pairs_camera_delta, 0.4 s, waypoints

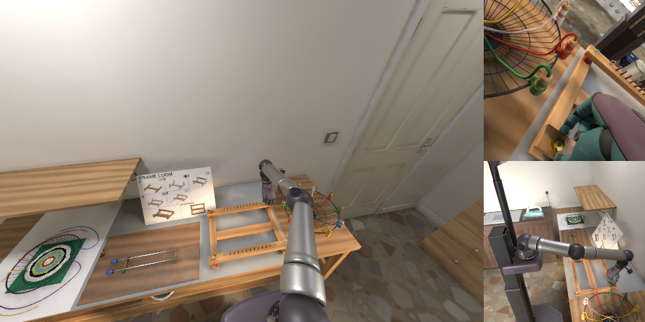R 170 251 1008, -3 69 73, 20 72 -67, 11, tips 11 28 124, 16 65 125, 6 43 74, -10 40 66, -21 39 59. Base. Camera 889, 0 -80 -60

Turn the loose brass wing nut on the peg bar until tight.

position x=-1 y=+0 z=-1 rotation rx=+0.0 ry=+1.7 rz=+1.4 grip=-11 thumb thumb_x=+5 thumb_y=+14 thumb_z=-4 index index_x=+1 index_y=-10 index_z=-3 middle middle_x=+0 middle_y=+0 middle_z=-3 ring ring_x=+0 ring_y=+0 ring_z=-3 little little_x=+1 little_y=+0 little_z=-3 | base forward=+0 left=+1 turn_left=+0.0
